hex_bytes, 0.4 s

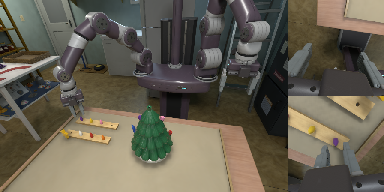R -377 478 586, 0 100 0, -91 0 -41, 30. L 358 349 526, -1 100 0, -95 -1 30, 94. Base. Camera 1404, -4 56 83, 100 7 0

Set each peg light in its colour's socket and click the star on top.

80B7FE88C800800800AF98007FB801800800800000800800800
